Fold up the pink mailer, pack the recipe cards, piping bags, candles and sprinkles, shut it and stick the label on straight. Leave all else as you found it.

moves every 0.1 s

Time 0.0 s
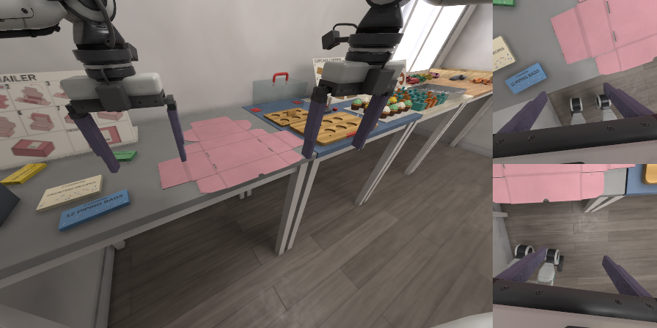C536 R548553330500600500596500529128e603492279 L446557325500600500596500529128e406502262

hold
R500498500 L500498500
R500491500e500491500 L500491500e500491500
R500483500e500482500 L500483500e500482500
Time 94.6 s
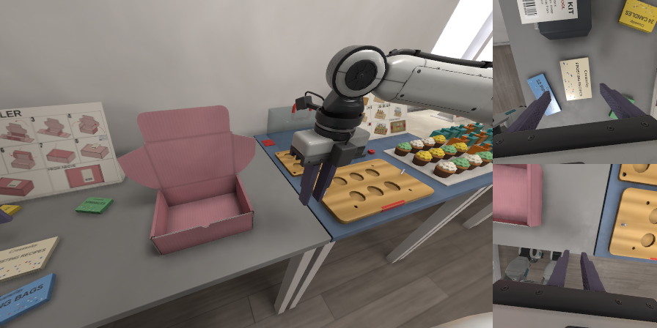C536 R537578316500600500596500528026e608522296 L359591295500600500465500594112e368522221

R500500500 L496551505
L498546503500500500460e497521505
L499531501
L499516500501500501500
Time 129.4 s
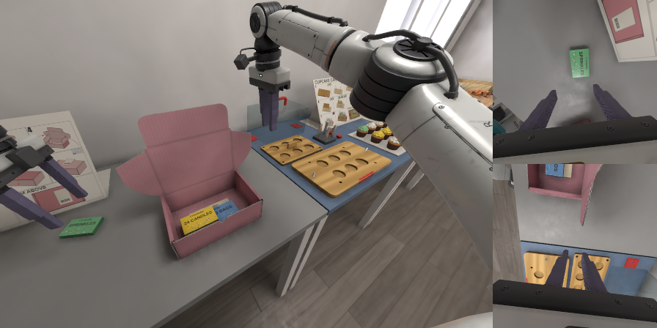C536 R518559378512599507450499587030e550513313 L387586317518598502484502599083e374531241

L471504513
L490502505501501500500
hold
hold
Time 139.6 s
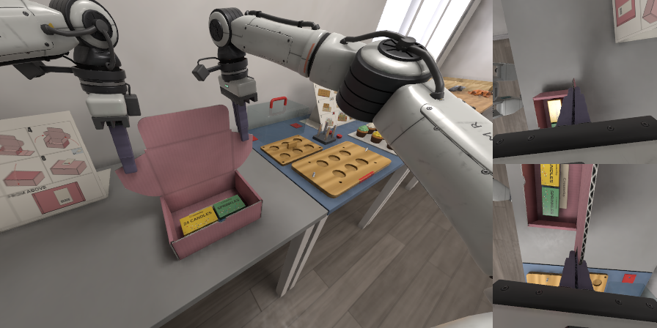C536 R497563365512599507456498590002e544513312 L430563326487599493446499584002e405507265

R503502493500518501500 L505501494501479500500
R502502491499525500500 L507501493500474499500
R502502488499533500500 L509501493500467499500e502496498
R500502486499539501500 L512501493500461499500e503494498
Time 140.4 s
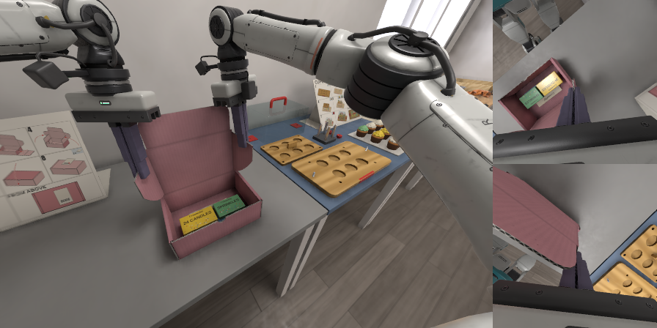C536 R497563354510599495558498582002e547512312 L441564321500599488400499491002e406504263

R493504487502538504500e519498501 L515503500504463500500
R493505487504534505500e524497501 L514504499506467501500
R496506488506527507500e531497501 L512505497508473502500
R499507488507520508500e537496498 L511506495510480503500
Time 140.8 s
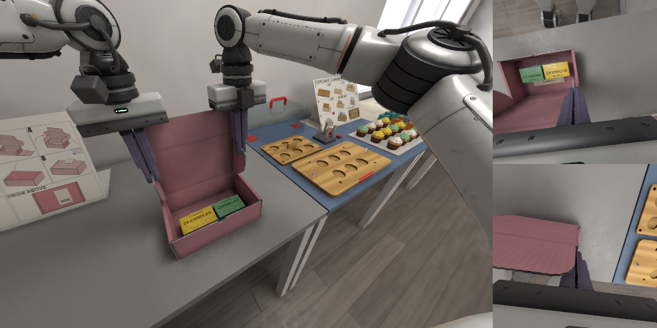C536 R495565348500600500588500548002e557511312 L447565320500600500415500448002e404499259

R502509489509513509500 L509508493512487505500
R504511489512507509500 L508509491513493506500
R506512489513503509500 L507511489514497508500
R507514489514501509500 L506512488515499508500
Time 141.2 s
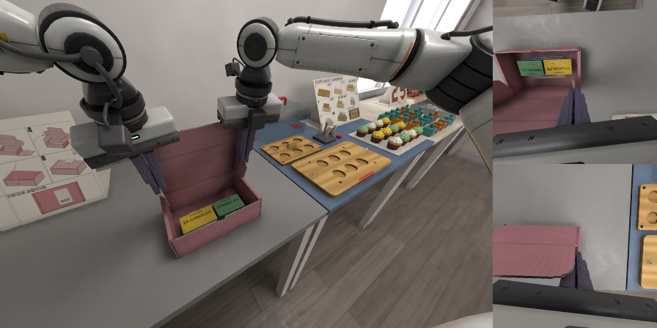C536 R496569343486597521592504540002e576510309 L450570316489597522419504441002e403492251

R508515489515500509500 L506513488515500509500
R508515490515499508500 L506514488514501509500
R508515491514498506500 L505514490512502509500
R507515493513497505500 L503513491511503509500e522486498
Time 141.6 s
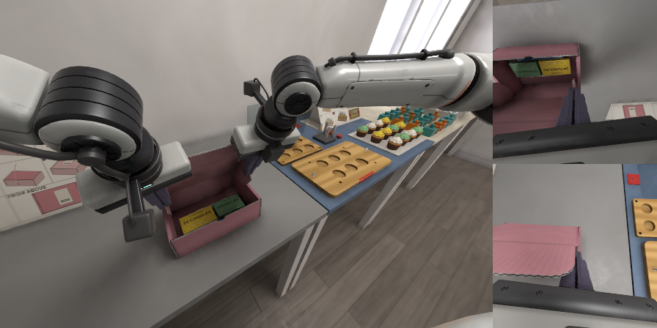C536 R499575338474587542590505544002e590514305 L453576311477587543417505445002e409485248

R505512495510497504500 L502510493509503507500
R504508496506498502510 L502506495505502505500
R502505499503500501500 L501503498
L500501500501500500500
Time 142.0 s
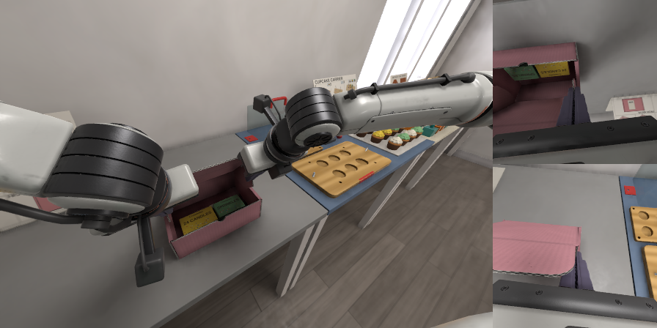C536 R501578337470582550588504546002e596517304 L453578309472582550415503447002e415482248

hold
hold
hold
hold
hold
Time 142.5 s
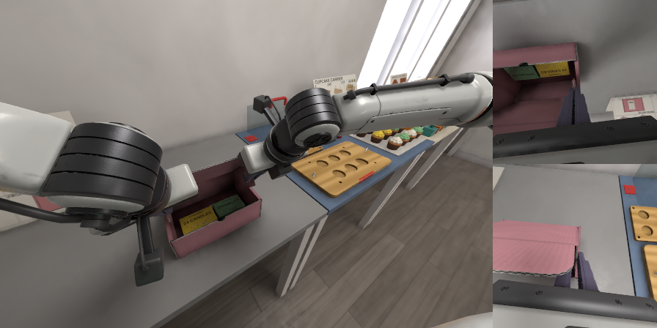C536 R501578337471582549589504546012e596517304 L453578309472582550415503447002e415482248

hold
hold
R501498498
R507492487501499500500e506495493
R515486480e517493486
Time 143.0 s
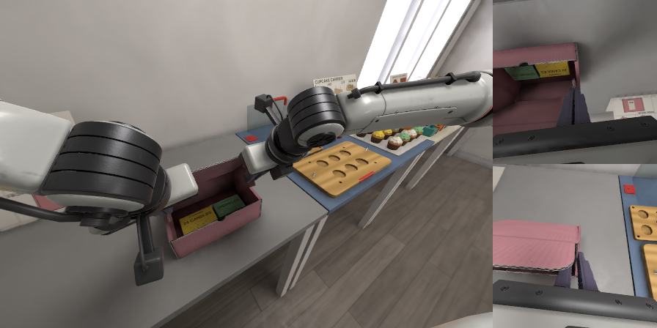C536 R501578336471582549589504546012e597516302 L453578309472582549415503447002e415482248

R525486494499500500500
R531489512497501499500
R522494512
R508498505499500499500
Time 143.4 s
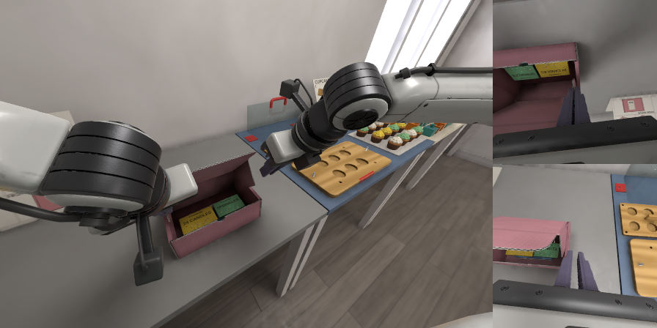C536 R513572335471583548589504546012e607518295 L453578309472582549415503447002e415482248

L500500500
hold
R497498504502499502523
R485489527508497512500
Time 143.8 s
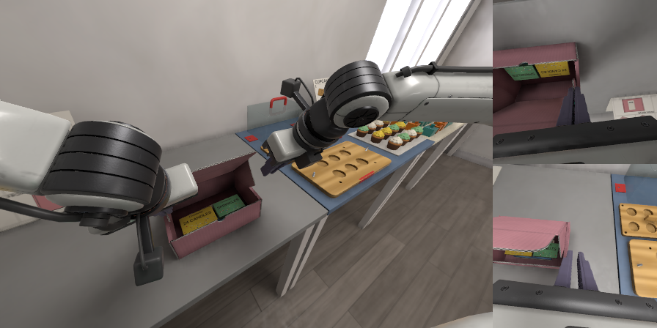C536 R513572336471583548588504546012e607519295 L453578309472582549415503447002e415482248

R473478550514494522500
R472467559519490526500e516523492
R475457557524487526500e515521491
R479450547528484524500e512520493
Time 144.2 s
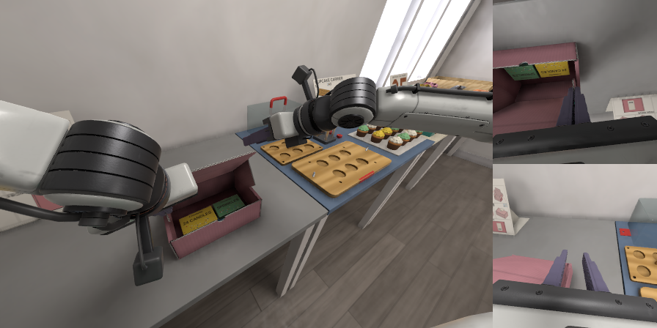C536 R501558360438551560576519562035e613527293 L453578309472582549415503447002e415482248

R483448536531482521500e508517496
R488452520532481517500e503508498
R492458507532480513500e498493500
R495466494532477510500e495490503
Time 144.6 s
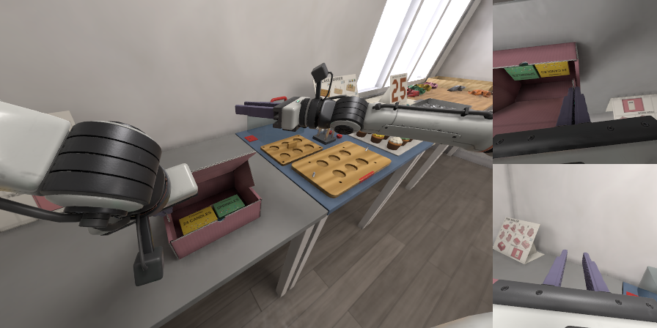C536 R495538370414506551551500586035e614529292 L453578309472582549415503447002e415482248

R497476482532475508500e492495507
R501494468530472505500
R505506459529471502500
R512522453527469499500
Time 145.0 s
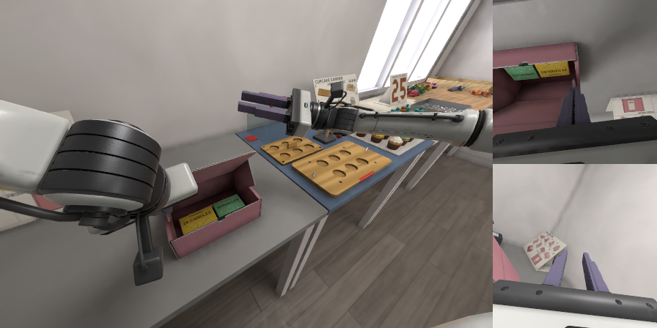C536 R495533357402484509514460591035e610528296 L453578309472582549415503447002e415482247

R519535450525467497500
R528544452521466495500
R533547455516467493500
R513533464510477495500
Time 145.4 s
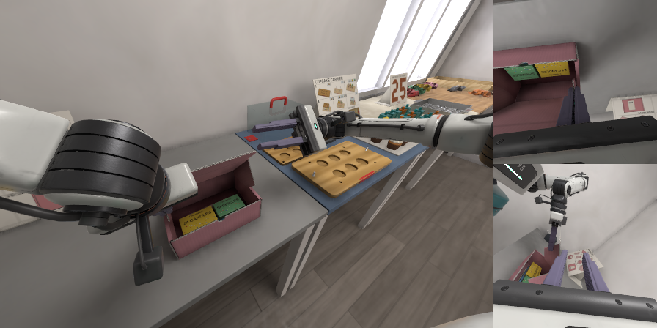C536 R507551337410497457469434569035e603532303 L453578309472582549415503447002e415482247

R484512474504491498465
R475501482
R483499490
R491500496
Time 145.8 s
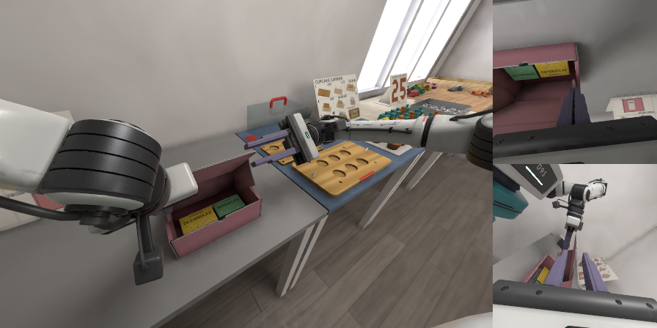C536 R500554328413500450463433564022e601532304 L453578309472582549415503447002e415482248

L500500500500500500510
hold
R500500500
hold
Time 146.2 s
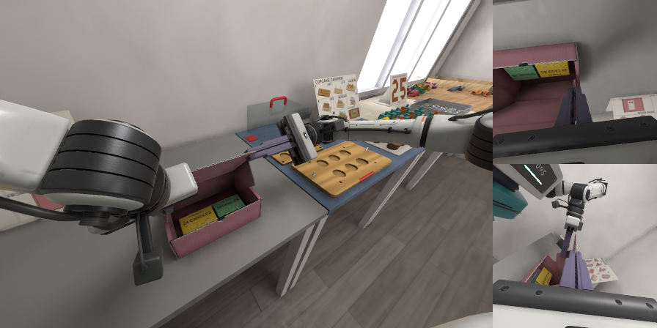C536 R499554328413500450463432564002e601532304 L453578309472582549415503447012e415482247

hold
R500500500499500500500
L501500499
L505495490502500501500
L510489478504500502500
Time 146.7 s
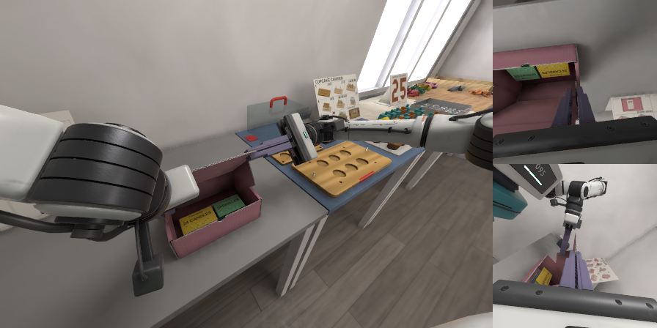C536 R499554328413500450463433564002e601532304 L455576306472581551415504447012e416481247

L497487473502499501500
L476489476498499499500e471496472
L476494485497500498500e471501477
L490498495
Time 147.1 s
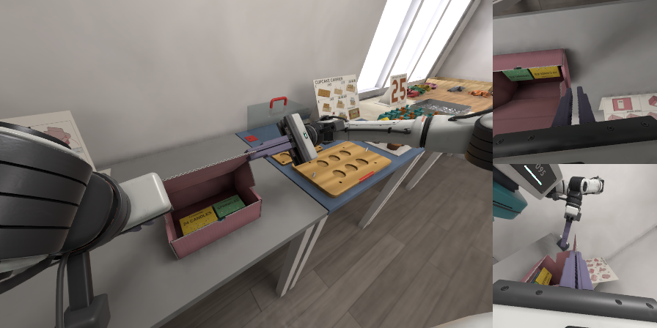C536 R499554328413500450463433564002e601532304 L448573298473582551415504447012e409479237

L499500500
hold
L499501501499500500500
R502504497503500502500 L489502511489501495500
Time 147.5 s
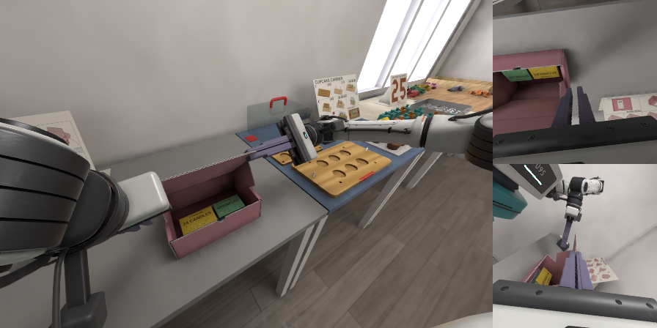C536 R499554328413500450463432564002e601532304 L447573298473583548415503447012e408479237

R504508494508500505500 L477504525477502489500
R504511492511499507500 L472506535474503487500
R506514491513499508500 L474507538476503487500
R506515490513500508500 L482508542480502489500
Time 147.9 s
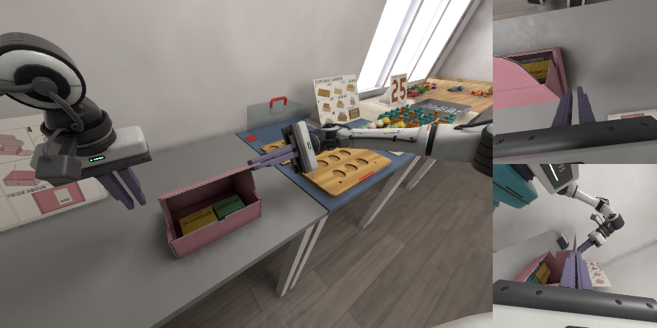C536 R501559324413500450471419550002e604535302 L436575314492599513414500449012e395494245

R505515491513500508500 L490508547485501492500
R504515493519500511500 L507508546491501495500
R504514495527500516500 L526509541496500497500
R502514497531500518500e502511499 L539508534499500499500
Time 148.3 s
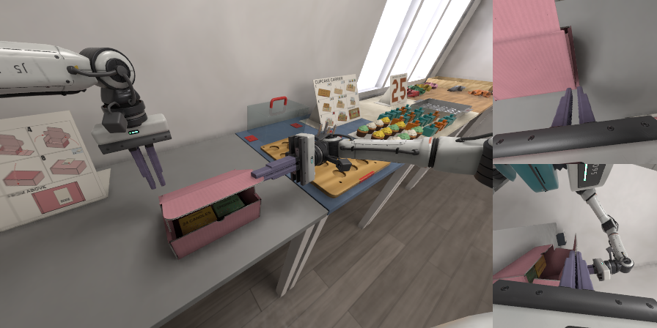C536 R503566321413500450488403520002e607540300 L442579332500600499414500450012e406505264

R501513499532500519500e499509501 L547507529501500500540
R500514501533500519500e498509501 L551508526502500501540
R499514502533500519500 L551509523502500501540
R498513504533500519500 L537508514502500500540
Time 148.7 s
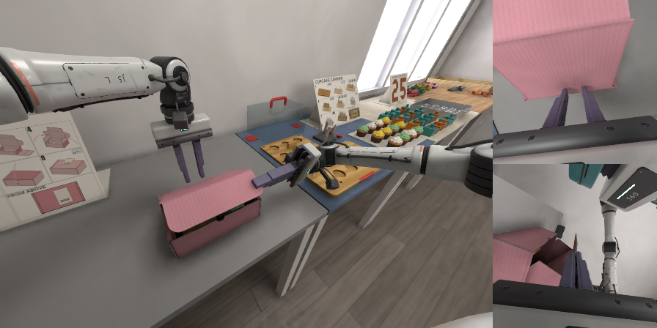C536 R503572321414500450516405472002e606544301 L463583342500600499413500450042e426512276

R497512505533500519500 L516506504501500500540
R496511507532500519500 L504504499501500500538
R495510508530501518518 L501504498
R498503502511501506500e499500501 L502503498
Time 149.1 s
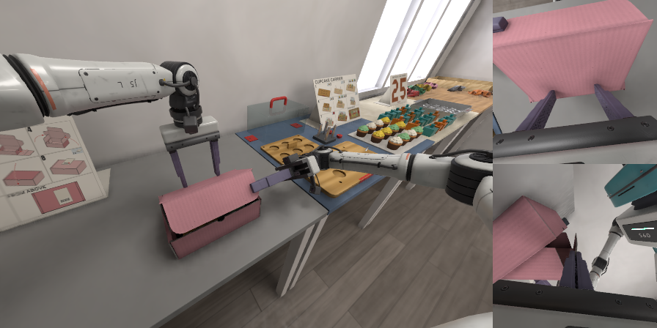C536 R501577324414500450537432437002e604550303 L466585342501600500413500450090e428513277

R502494496486500491500 L500503498500500501500
R504488494471500483500
R505487494467500480500
R507490498471500483500
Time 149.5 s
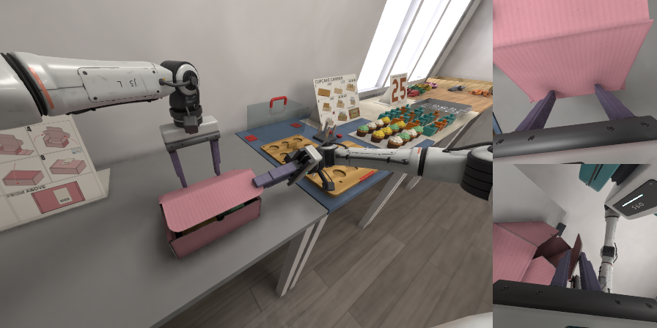C536 R503572322413500450520408466020e606546301 L466584342500600500413500450090e428512277

R511492503479500488500
R520494510487500492500e504492497
R528495516492500495480e502493499
R517485512495500490500
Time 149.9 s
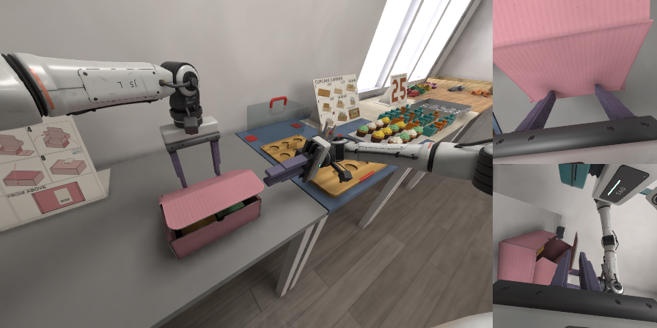C536 R511569326413500450506401489020e608543300 L466585342500600500414500450090e428512277

R498472504496500482500
R492476500498501485500
R496491500499501494500
hold
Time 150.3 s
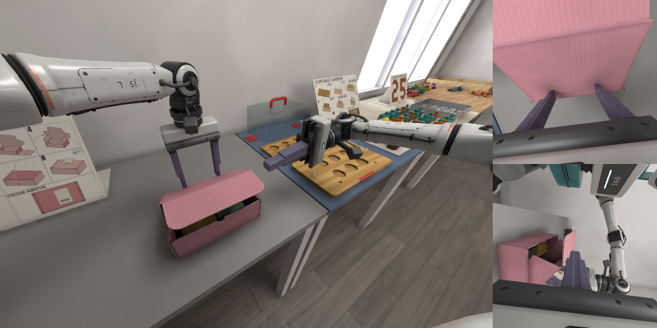C536 R510561327414514451488401493000e609536299 L466585342500600500414500450090e428512277

hold
hold
hold
R480504487
R460507473500499500500
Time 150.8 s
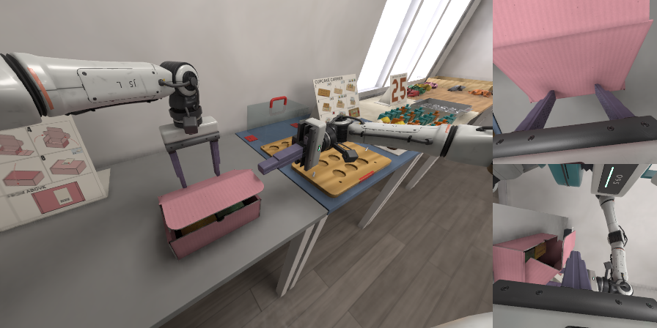C536 R504562323414514450488401493000e609536299 L466585342500600500414500450090e428512277

R452505469e490498508
R455504473502500501500e488496509
R469511480512498507500
R485519489524495513500
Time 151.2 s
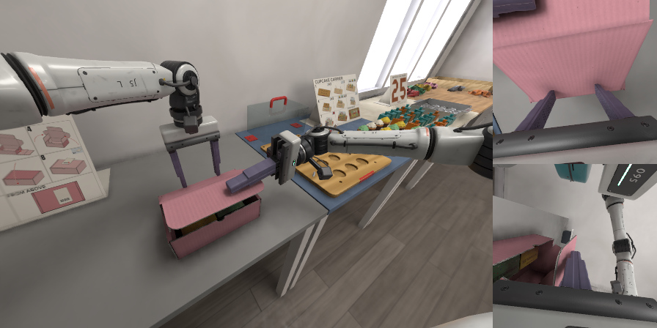C536 R488566312415514449495402480000e604536303 L466584342500600500414500450090e428512277

R495519496531494516500
R498517500533494517500
R498516503534494516500
R497516505535495515500e499507500
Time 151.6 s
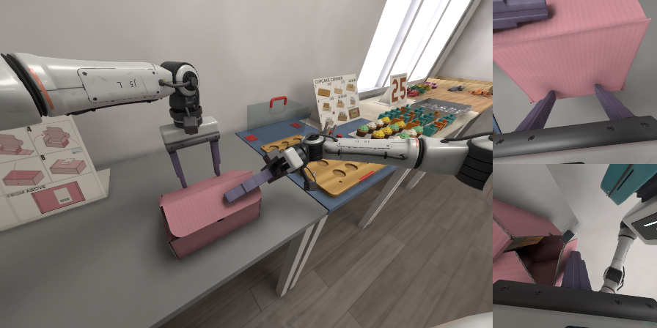C536 R487573312416519449522426436000e603542304 L466585342500600500414500450090e428513277

R496515507536496515500e501504499
R496514509536496514500
R495512511533497512500
R496509511527499510500
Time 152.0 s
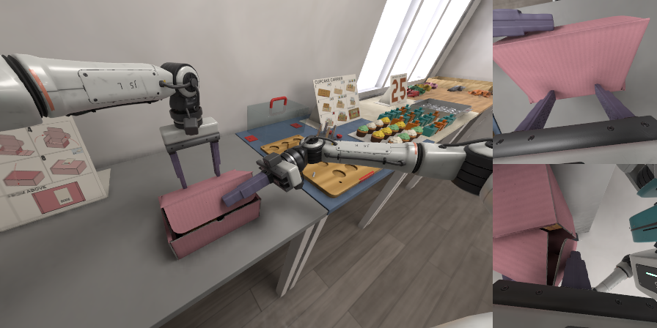C536 R485579315414527456537473411000e604545303 L466585342500600500414500450090e428513277

R498505507516500505500
hold
R500501503501501500500 L500501500
hold
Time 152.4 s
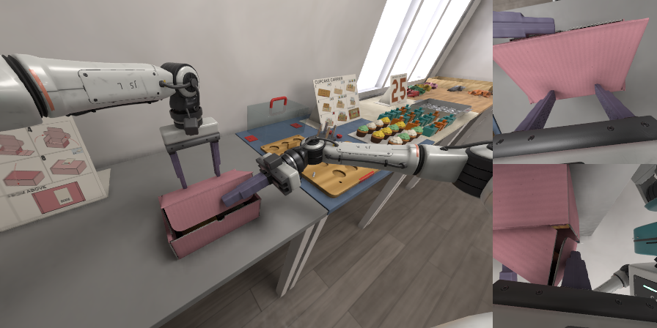C536 R485580316414528458538482409000e604546303 L466585342500600500414500450090e428513277

R500500503
R500501503501501500500
R499504505505501503500 L498502499
R498507505510500506500 L497504498500499500500
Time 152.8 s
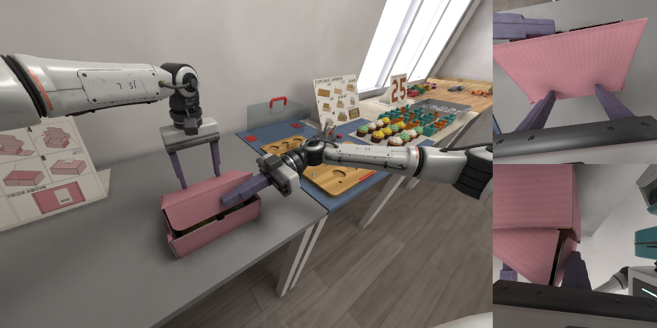C536 R485581316413527460539489409000e604547302 L465585342500600500414501449090e428513277

R499509504510500505500
R500509502507501504500 L499504498
R501510501506501504500 L500505498
R501509501505501503500
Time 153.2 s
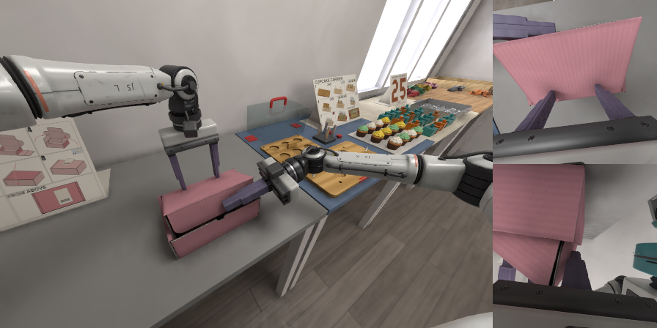C536 R485585316411525462540503408000e606550301 L465586341500600501414501449090e427512276

R500507501505501502500 L500504499
R501506500502501501500 L500504499
R506500495491501495500
R512494491481501489500e505485498
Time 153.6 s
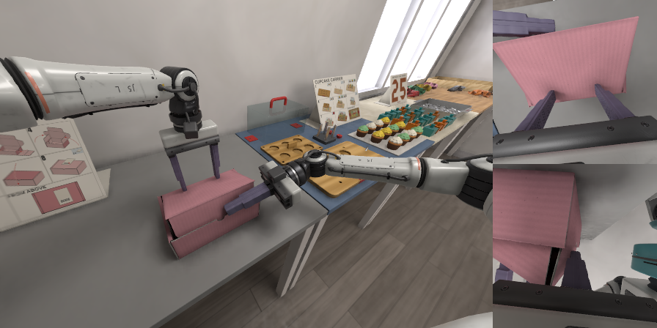C536 R487586314412526461539496408000e607551300 L465587341500600500414501449090e427513276

R522490495480501489500 L499503499
R532490501482500492500 L499504499
R542492514488500497500 L500505498
R546494522495501501500 L500507498
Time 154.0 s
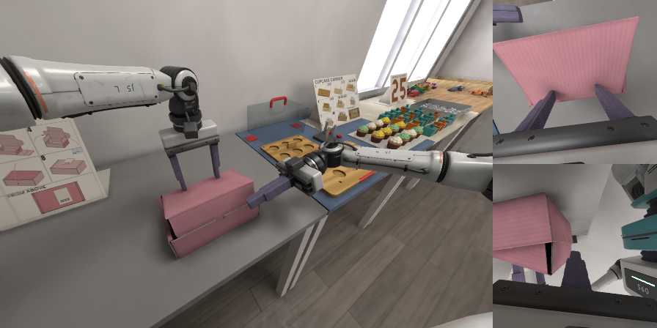C536 R502582317414525456537472411000e612546296 L465587341500600501414501449090e427512276

R531497515 L500509498
R511499505 L500509498
L500510498
L500510498e501500501
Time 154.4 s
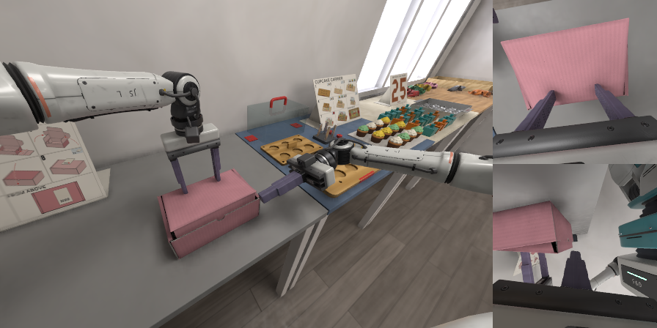C536 R508581320413524457537472411000e614547294 L466589340500600500414500449090e426513276

L499509499
L499508500
L499507500
L499505500
hold
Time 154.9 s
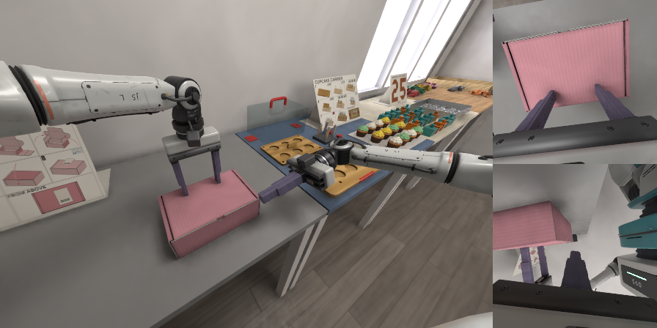C536 R508581320413524457537472411000e614547294 L466591340500600500414500449090e427513277

hold
L499501500
R496500503499502499530 L499496500
R478495517495510495500e495492506 L499488500
R459489532491520491500 L497481497500500500460
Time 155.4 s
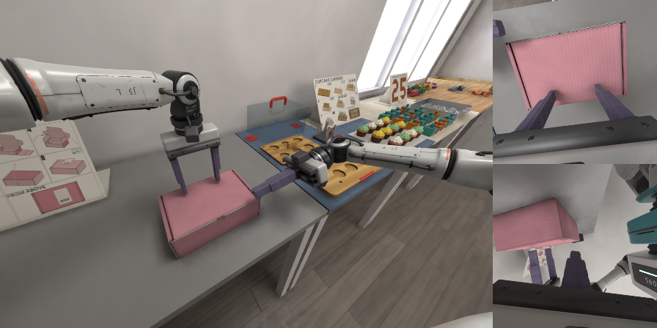C536 R501580325410527465526466410000e613545295 L465587340500600500414500449090e427512276

R451486539488525491500 L483482481500500500460
R451485539487526493500 L468486464500500500460
R450484538485527496500 L461487456
R449483537484528499500 L460487455499500500460
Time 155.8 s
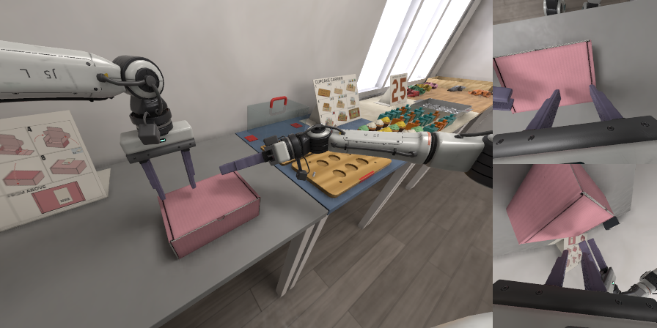C536 R479573342405531495487446417030e605540302 L452581324500600501414500449056e411503266

R449484536482528502500 L461488455499500500464
R449485534480528504500 L461488455e460488458
R448488531479529506500 L460488455e464491455
R449490529478530509500 L463489458
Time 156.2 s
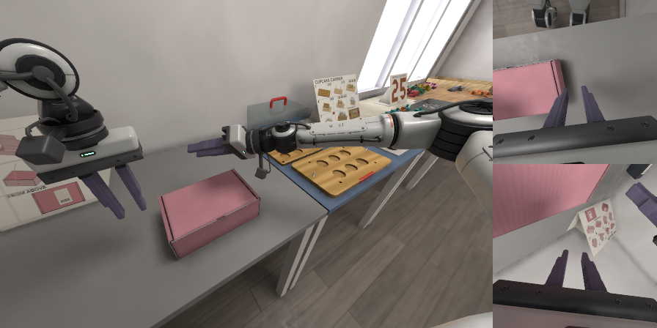C536 R456567356407527525463423448030e589531311 L435576305500600501414501449031e392498247

R451495527478530511500 L477493473
R454500526479529512500e446506515
R457506524480529514500e443521513
R461510522481530515500
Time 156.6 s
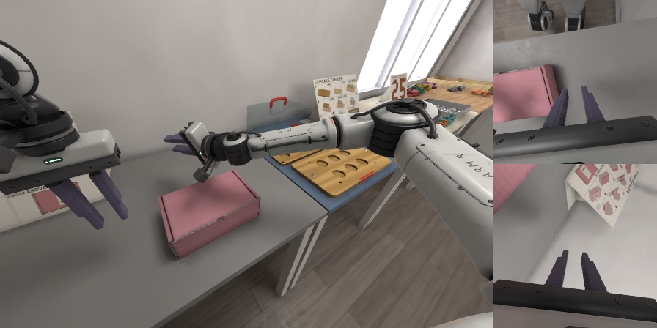C536 R438567366418523552465407487030e565533317 L431575301500600500414500449031e387498240

R465511518483530516500
R472513516486529516500
R485509510492519510500 L500500500
hold
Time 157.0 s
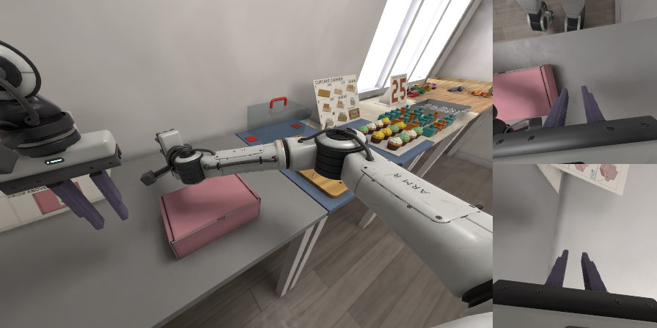C536 R427572373438521576486402516030e543545317 L431575301500600500414500449031e388499240

R501500501500501501500
R500501500
hold
hold
hold
